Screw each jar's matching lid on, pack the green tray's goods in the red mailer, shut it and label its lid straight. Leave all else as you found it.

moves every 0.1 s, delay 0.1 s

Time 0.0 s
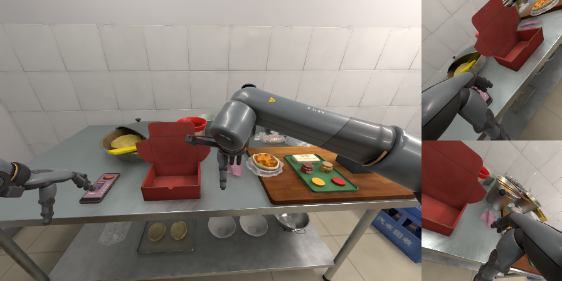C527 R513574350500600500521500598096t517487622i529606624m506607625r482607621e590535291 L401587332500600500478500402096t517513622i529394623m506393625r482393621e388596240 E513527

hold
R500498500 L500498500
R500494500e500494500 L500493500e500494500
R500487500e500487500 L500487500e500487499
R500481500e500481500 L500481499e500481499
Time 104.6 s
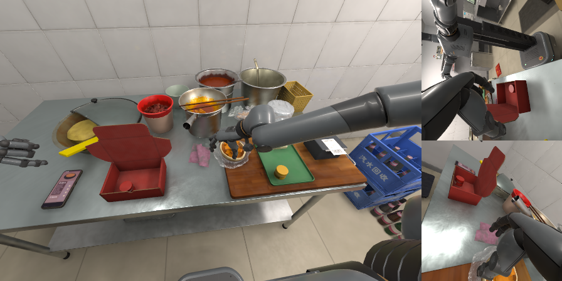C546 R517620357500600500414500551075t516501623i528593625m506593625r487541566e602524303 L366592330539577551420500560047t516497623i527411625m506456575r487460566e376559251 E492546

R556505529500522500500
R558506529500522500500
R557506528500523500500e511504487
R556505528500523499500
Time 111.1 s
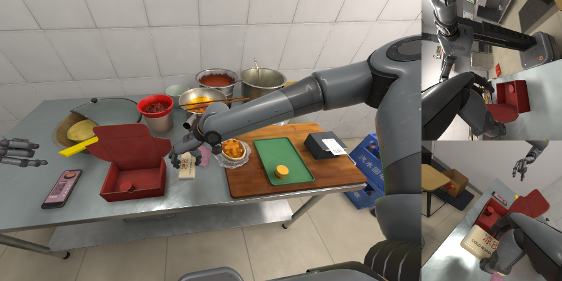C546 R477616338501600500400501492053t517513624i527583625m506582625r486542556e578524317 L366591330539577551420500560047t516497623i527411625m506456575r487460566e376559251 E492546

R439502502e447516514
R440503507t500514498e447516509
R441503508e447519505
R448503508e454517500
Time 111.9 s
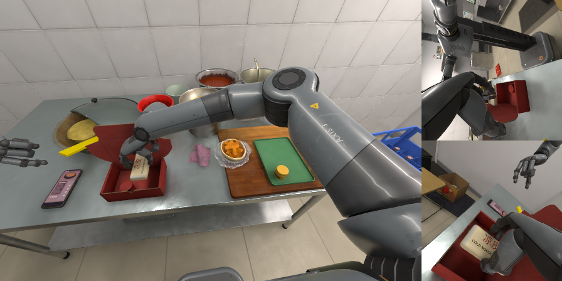C546 R435618340501600500401501486053t516513623i527583625m506582625r486542556e539538322 L366592330539577551420500560047t516497623i527411625m506456575r487460566e377559250 E492546

hold
hold
hold
R501512502499501500500
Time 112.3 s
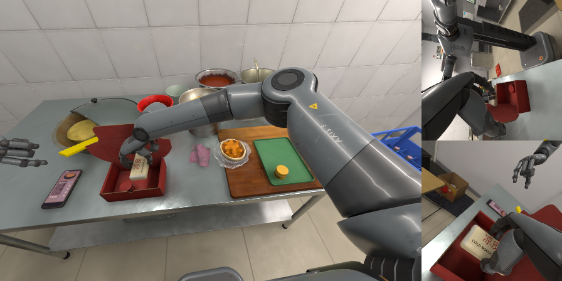C546 R435619340500600501401500486053t516513623i527582625m506582625r486542556e538538322 L366592330539577551420500560047t516497623i527411625m506456575r487460566e376559251 E492546

R501525503
R502534502
R501536501e494520499
R501536500e492522498
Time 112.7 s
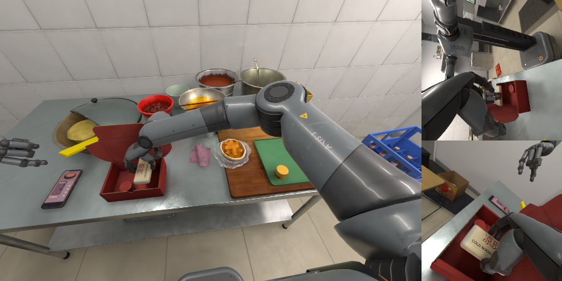C546 R435630341500600499401500487053t516513623i527582625m506582625r486542556e537544322 L366591330539577551420500560047t516497623i527411625m506456575r487460566e377558250 E492546

R500534499e492522497
R500525500e493516497
R501518500
R500511500
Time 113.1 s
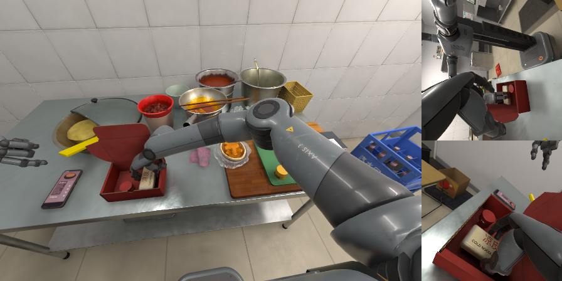C546 R435643341500600499401500487053t516513623i527582625m506582625r486542556e534553321 L366592330539577551420500560047t516497623i527411625m506456575r487460566e377558251 E492546

R500509500
R500505500
Rt502514499
hold
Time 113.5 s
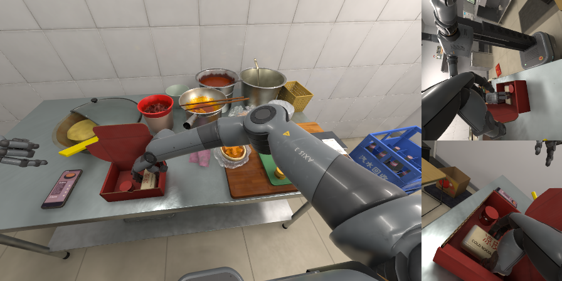C546 R435646341500600500401500487053t516513623i527582625m506582625r486542556e533557320 L366592330539577551420500560047t516497623i527411625m506456575r487460566e377559251 E492546

hold
Rt501507500i500497500m500496500
Rt499500500i500499500m500500501
Rt499499500i500501500m500501500
Rt500499500i500502500m500502500
Rt500499500i500503500m500502499
Rt500498500i500503500m500503500
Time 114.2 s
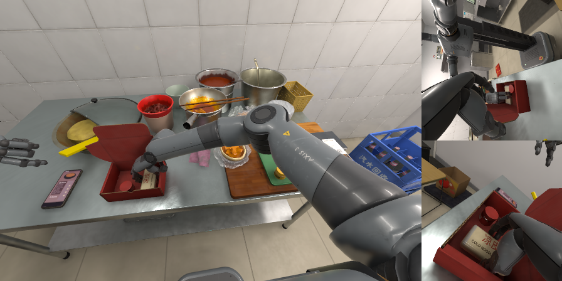C546 R435646341500600500401500487058t516510624i527585625m506584625r486542556e533556320 L366591330539577551420500560047t516497623i527411625m506456575r487460566e377559251 E492546

Rt500493500i500505500m500505500r500499504
Rt500494500i500503500m500504500r500498506
Rt501496500r500498508
hold
Rr500500504
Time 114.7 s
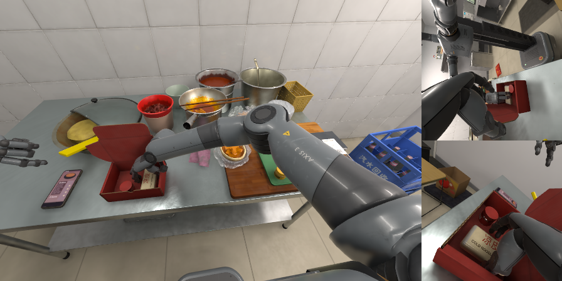C546 R435646341500600500401500487067t516505624i527589625m506589625r487540562e533556320 L366592330539577551420500560047t516497623i527411625m506456575r487460566e377559251 E492546

hold
hold
hold
R501492500
R501477500
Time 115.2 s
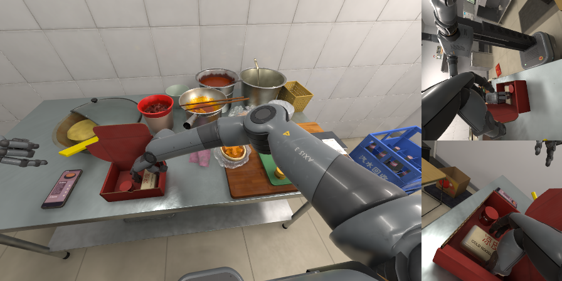C546 R435646341500600500401500487067t517505624i527589625m506589625r487540566e533556320 L366592330539577551420500560047t516497623i527411625m506456575r487460566e377559251 E492546

R500464500t501498499e508473504
R500457500t500498499e509470504
R502456499t500499500e510472503
R504456499t500501501e512473502
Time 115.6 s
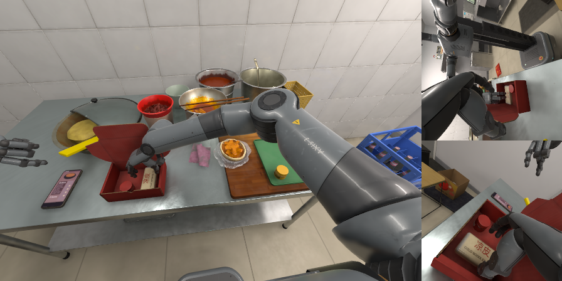C546 R435633341500600500401500487068t517504623i527589625m506589625r487540566e536547322 L366592330539577551420500560047t516497623i527411625m506456575r487460566e377559251 E492546

R515462498500501500500e521471502
R532472496500502500500t500501500e534471502
R548483494499502500500e545472500
R558492492499503500500
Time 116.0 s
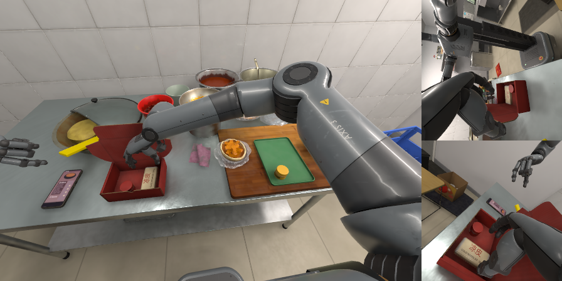C546 R442617340500600501401500489068t517504624i527589625m506589625r487540566e546534323 L366592330539577551420501560047t516497623i527411625m506456575r487460566e377559251 E492546

R562498492500503500500
R563500492500503500500e552483488
R562501495e552488484
R563502498e553497482
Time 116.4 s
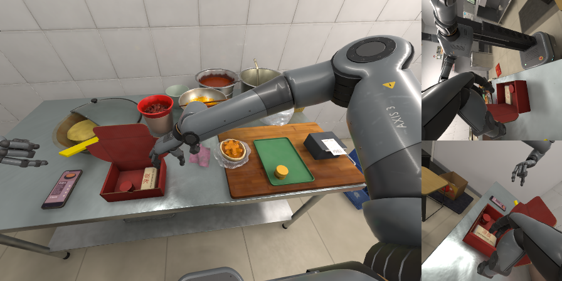C546 R468615337499600501400499494068t517504624i527589625m506589625r487540566e568524320 L366592330539577551420500560047t516497623i527411625m506456575r487460566e376559251 E492546

R563504502e552506480
R564506505e551509476
R564506507500499499500e545511474
R563505507500498499500e542510471
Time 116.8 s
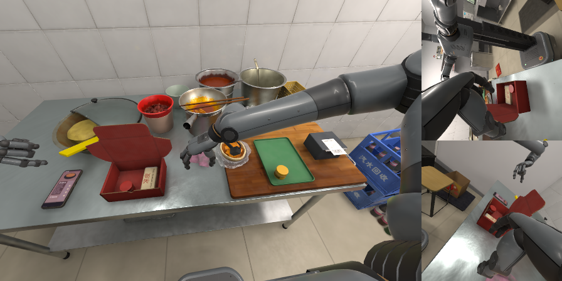C546 R495616338499600500400499494068t517504624i527589625m506589625r487540566e591525311 L366592330539577551420500560047t516497623i527411625m506456575r487460566e376559251 E492546

R563505507499498499500e537509470
R563505507499498499500e531507470
R563506507500498499500e526504470
R564506507500498499500
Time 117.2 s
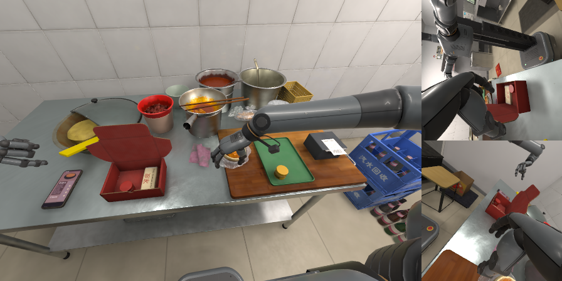C546 R521617341499600500400499492068t517504624i527589625m506589625r487540566e608528298 L366592330539577551420500560047t516497623i527411625m506456575r487460566e377559251 E492546

R564505508500498499500
R564505507499498499500
R563505507499498499500
R562505507
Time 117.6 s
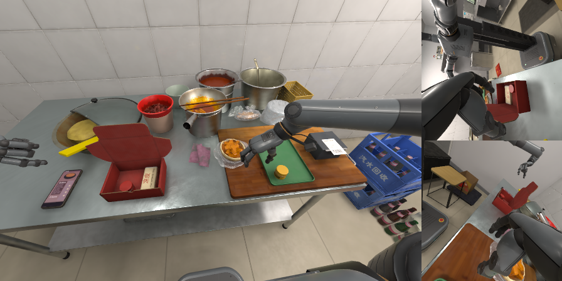C546 R548619344499600500401499489068t517504624i527589625m506589625r487540566e617530286 L366591330539577551420500560047t516497623i527411625m506456575r487460566e376559251 E492546

R556504506500499500500
R545503505500498500500e502499495
R528502503
R512501502
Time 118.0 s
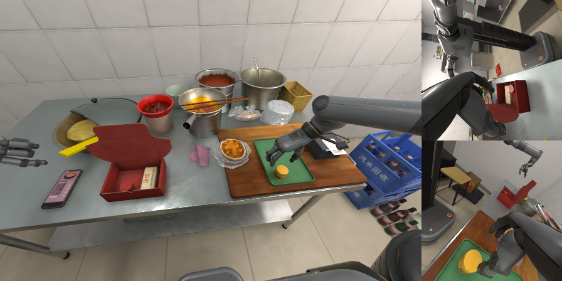C546 R571621347499600500401499487068t517504624i527589625m506589625r487540566e619530281 L366591330539577551420500560047t516497623i527411625m506456575r487460566e376559251 E492546

hold
hold
hold
R501510497500500499500
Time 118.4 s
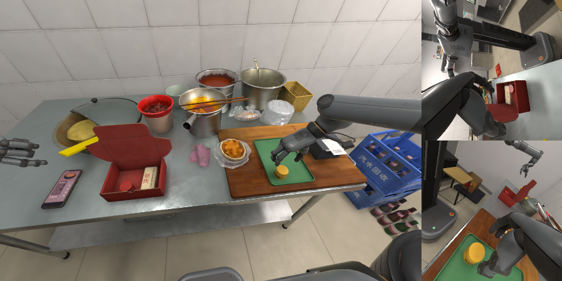C546 R575621347499600500401499486068t517504624i527589625m506589625r487540566e620530281 L366592330539577551420500560047t516497623i527411625m506456575r487460566e377559251 E492546

R502520494
R501524495
R501522497
R501520499
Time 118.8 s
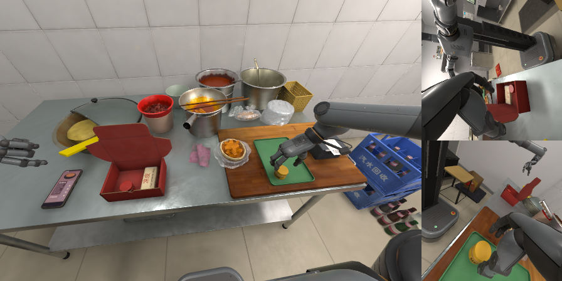C546 R575628346500600500401500486068t517504624i527589625m506589625r487540566e619532282 L366591330539577551420500560047t516497623i527411625m506456575r487460566e376559251 E492546

R500518499
R500510500
R500503500
hold
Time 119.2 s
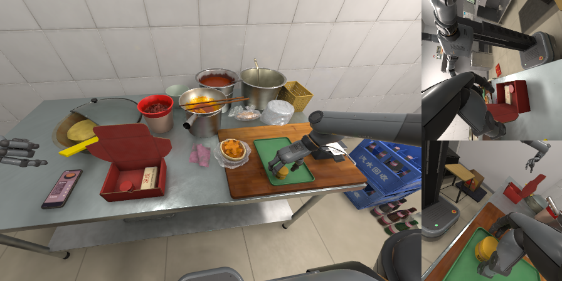C546 R575635345500600500401500486068t517504624i527589625m506589625r487540566e619534284 L366592330539577551420500560047t516497623i527411625m506456575r487460566e376559250 E492546

hold
Rt500503500i500499500m500497500
R500500500t500509500i499493500m500492500
Rt499512500i499490500m500488500
Rt499512500i499490500m500488500
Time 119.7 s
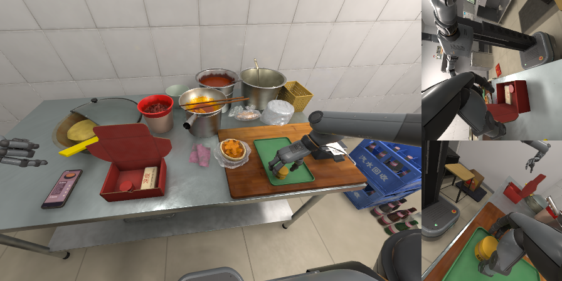C546 R575635345500600500401500486058t517510624i527585625m506584625r487540566e619534285 L366592330539577551420500560047t516497623i527411625m506456575r487460566e376559251 E492546

Rt500510500i499489500m500489500
Rt500508500i499494500m500494500
Rt500497500i499494499m500500499
Rt501508499m500494498r500500499
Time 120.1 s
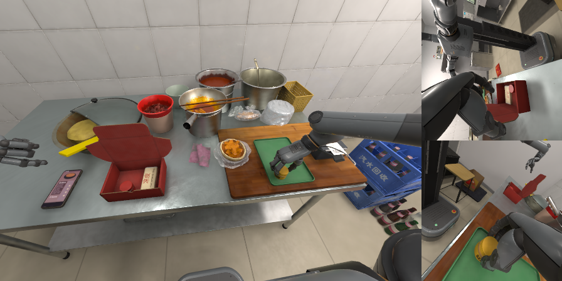C546 R575635345500600500401500486041t516517624i526575625m506575626r487540566e619535285 L366592330539577551420500560047t516497623i527411625m506456575r487460566e377559251 E492546

Rt502520495i499490497m500489496r500500497
Rt503527493i499489497m500487496
Rt502520496i499492499m500491498r500500497
Rm500490497r500500497
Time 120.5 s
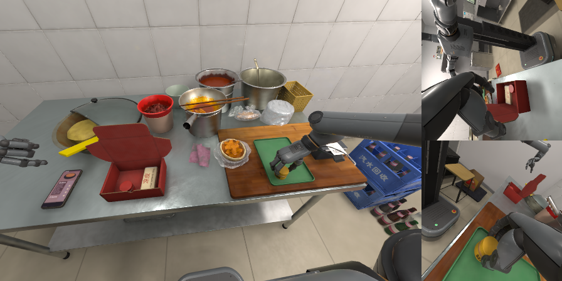C546 R575635345500600500401500486038t517519623i526573624m506574624r487541564e618535284 L366591330539577551420500560047t516497623i527411625m506456575r487460566e376559251 E492546

Rt501518496
Ri499491498r500500497
Rt501517496m500490497
R500497500t501516497i499492498m500491497r500501497
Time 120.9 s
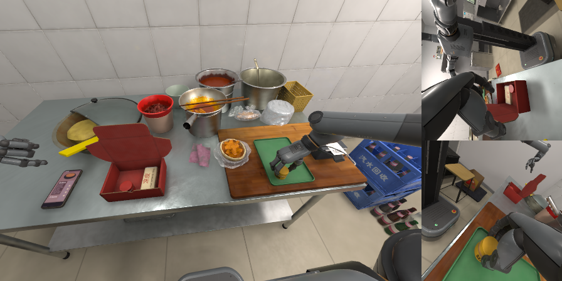C546 R575635345500600500401500486039t517519623i526573625m506574625r487541560e619535285 L366591330539577551420500560047t516497623i527411625m506456575r487460566e376559251 E492546

R500484500
R499469499t501518497r500501498
R491458498
R480457497500501500500t502522495i499490498m500489497r500501499
